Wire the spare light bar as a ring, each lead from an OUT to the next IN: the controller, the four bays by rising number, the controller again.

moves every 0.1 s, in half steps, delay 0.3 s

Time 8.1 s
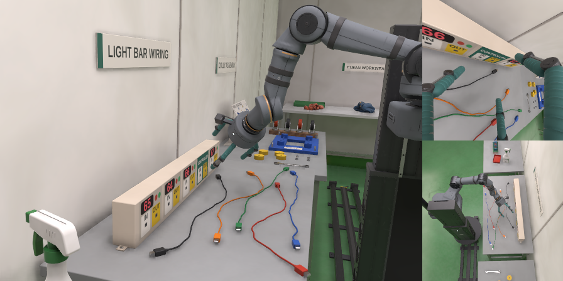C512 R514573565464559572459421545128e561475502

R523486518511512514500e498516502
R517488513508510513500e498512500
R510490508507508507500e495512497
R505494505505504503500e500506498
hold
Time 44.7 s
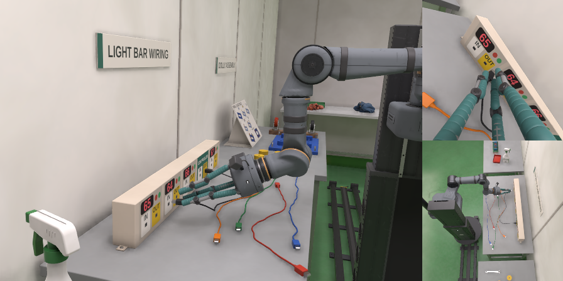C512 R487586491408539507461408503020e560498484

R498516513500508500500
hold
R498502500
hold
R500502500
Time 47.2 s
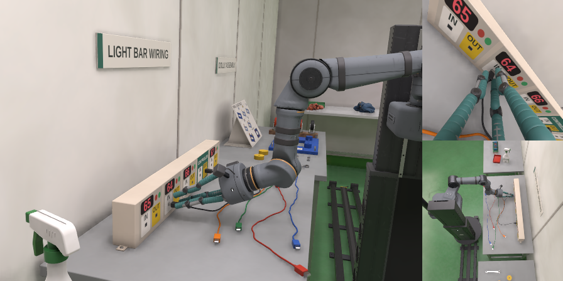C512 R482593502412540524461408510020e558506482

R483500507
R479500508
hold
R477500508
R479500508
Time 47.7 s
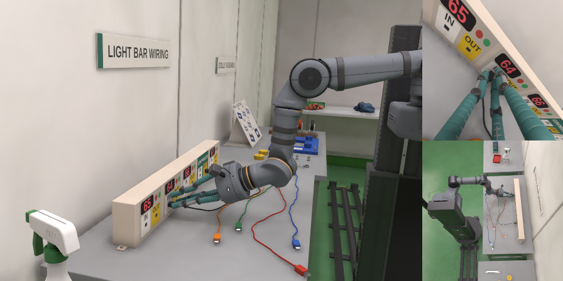C512 R480593503412541525460409511020e557506482

R489500504
R496498503
R502498500
R504498499
R506498499
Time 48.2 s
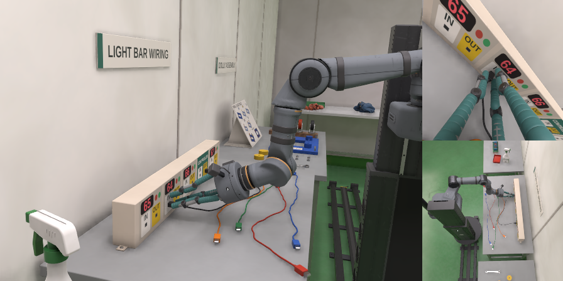C512 R480594503412541525460409511020e557506482

hold
hold
hold
hold
hold
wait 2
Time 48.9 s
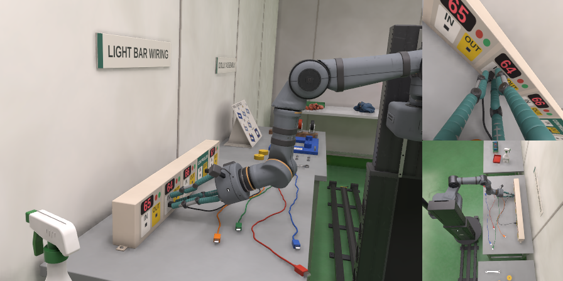C512 R480594503412540525461408510020e558506482

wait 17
R506498499500500500510
hold
hold
R500500500
hold
R502490500
R508476499
R517460495
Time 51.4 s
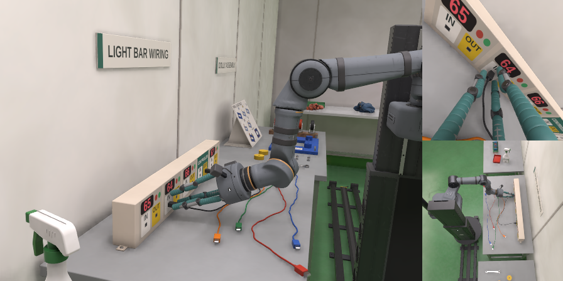C512 R481593503412540525461408510030e558506482

R527448491500498502500
R531456491500490502500
R531478491500482500500
R527494491500474500500
R523500490500466500500
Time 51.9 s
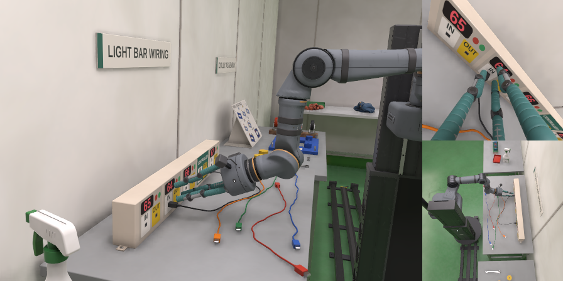C512 R483587502412540524461408510030e560498482

R521500490500462500500
R517500491500462500500
R517502491500460500500
R517502491498460500500e488502593
R517500493498460500500
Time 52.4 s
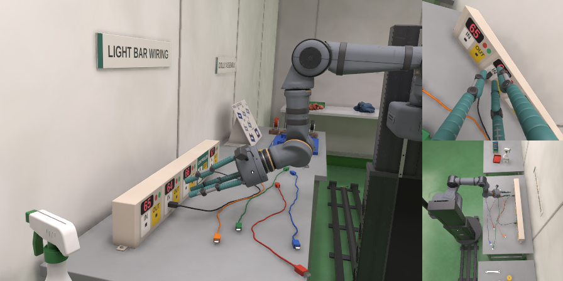C512 R491582499408540502460408500030e562494496

R517500493498460500500
R519502491500462500500
R519500491500462500500
R517500491500460500500
R517500493500460500500
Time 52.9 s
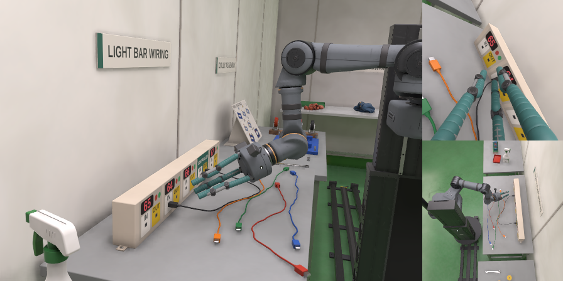C512 R496582497413540470463408487030e561494518

R517502493500462500500
R517500493500464498500
R517500491500462498500
R517500491500462500500
R517502493500464500500
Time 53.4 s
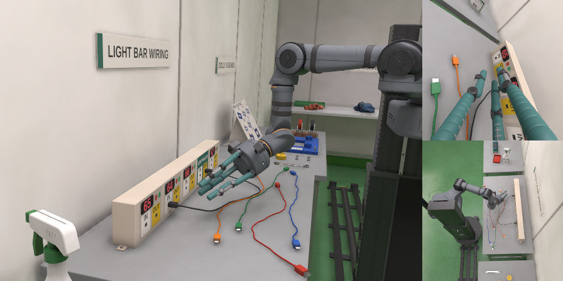C512 R500582494429539442470408474030e559495532

R517500491500464500500
R517500491500464500500
R517502491500462500500
R517512491500462500500
R515522491500464500500
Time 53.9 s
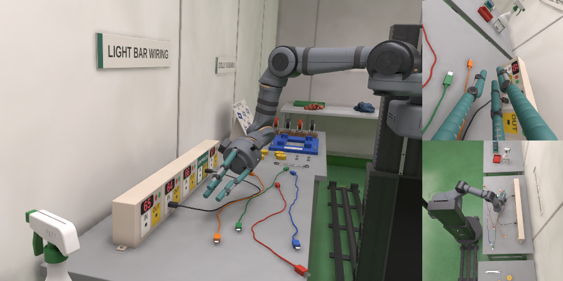C512 R505583492450540423479408466030e555497538

R515530491500468500500
R513536494500474500500
R507532495500484500500
R504522497500492500500
R500512500
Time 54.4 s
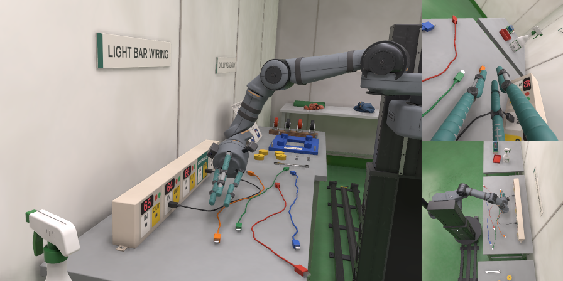C512 R509587490483540410492408461030e550508539

hold
hold
hold
R496500478500500502500
R492502457498498502500
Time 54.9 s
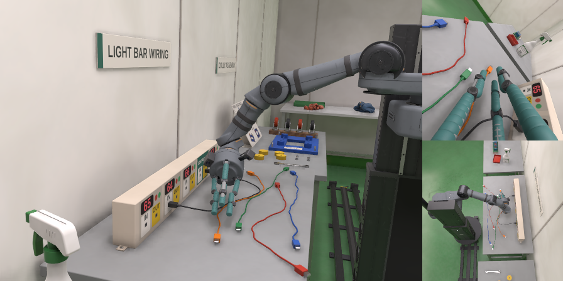C512 R511592489490540409495408461030e550517539

R490508443498496500500
R490514445
R493522459500498500500
R495528472
R498528488
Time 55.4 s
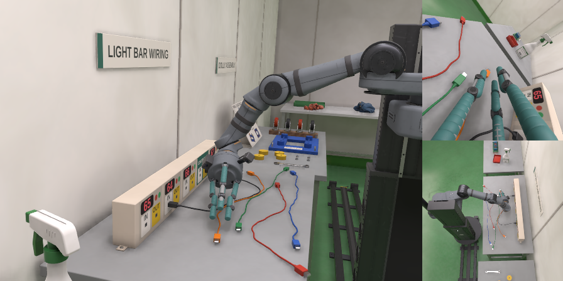C512 R509593481491539408497408461030e549518534

R498526498
R498518502
R500512500500502500480
R500508500
R500506498
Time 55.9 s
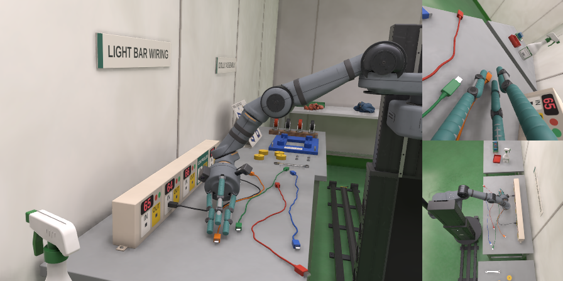C512 R508599475492539408497408461030e550526529

hold
hold
hold
hold
hold
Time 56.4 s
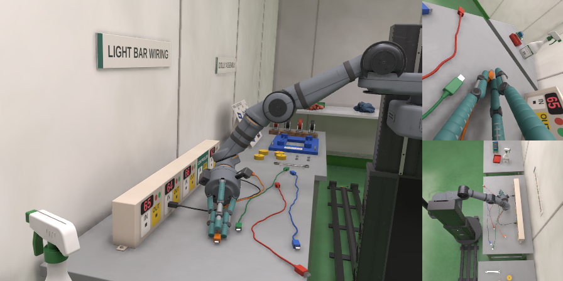C512 R508601475492539408497408461020e551529529

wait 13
R498482500
R498462500
R496438499500504500500
R495426497500510500500e483402493
R491440495500520500500
R488466492500528500500
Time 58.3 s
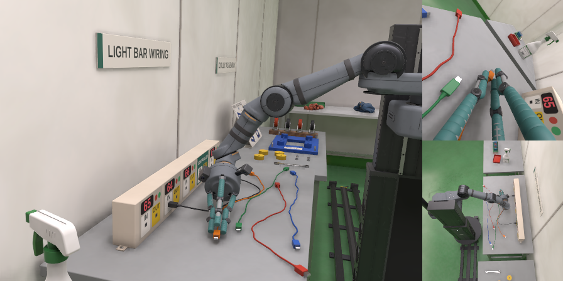C512 R508597475491539408497408461020e549523529

R482486491498536500500
R481496493498538500500
R482500491500538500500
R480500491500538500500
R480502491500538500500
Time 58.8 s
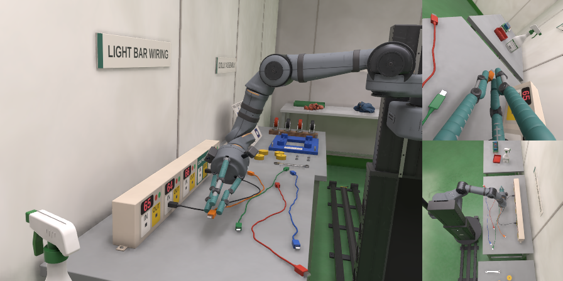C512 R504585473471539413489408463020e548502527

R481500493500538500500
R480500491500538500500
R480500491500540500500
R478500492500540500500
R478500492500540500500
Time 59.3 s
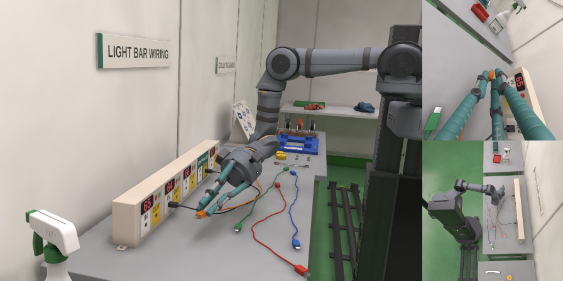C512 R500585472444539427477408468020e551498519

R478500492500540500500
R478500492500540500500
R478500492500540502500
R478500492500540502500
R478500492500540500500
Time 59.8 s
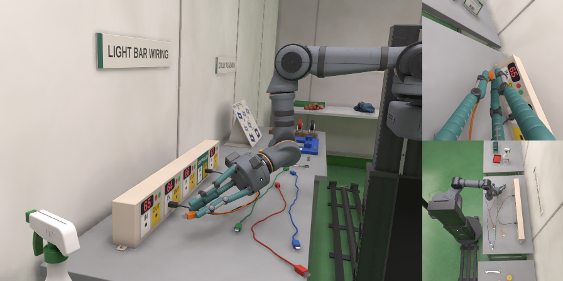C512 R494585469420539454466408480020e554497502

R476498492500542500500
R472498493500542502500
R468502493500540502500
R464510492500540500500
R464518492500540500500
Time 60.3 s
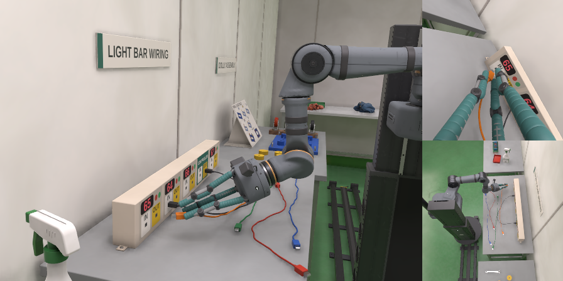C512 R488585468409540486461408493020e559497477

R466526492500536500500
R472530493498528500500
R481524495498516500500
R487514498498506500500
R494506499
